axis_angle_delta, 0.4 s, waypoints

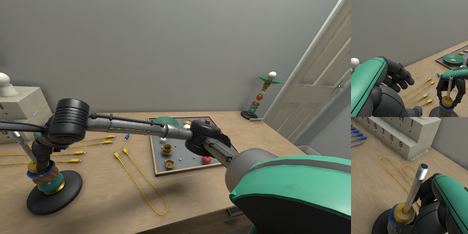R 529 41 143, 0 41 -91, 100 0 0, 22, tips 16 20 125, 15 69 125, 6 45 65, -10 43 57, -21 41 52. L 563 210 326, -22 -57 -79, -73 63 -26, 39, tips 15 -20 124, 21 -74 125, 4 -74 125, -12 -75 122, -27 -77 109. Base. Head -41 24. Camera 172 -60 475, 58 -60 -55, -64 -76 15

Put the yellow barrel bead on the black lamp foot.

right position: 0.0 0.0 0.0; rotation: 0.21 -0.11 0.97 0.5; gripper: 6.7; thumb: 0.0 -2.8 -0.1; index: 0.0 3.6 -0.2; middle: 0.0 -0.1 0.9; ring: 0.0 -0.1 0.6; little: 0.0 -0.1 0.3
left position: 0.0 0.0 0.0; gripper: 3.9; thumb: 0.0 0.0 0.0; index: 0.0 0.1 0.0; middle: 0.0 0.0 0.0; ring: 0.0 0.0 0.0; little: 0.0 0.0 0.0
base: 0.0 0.0 0.1
head: 0.8 -0.2
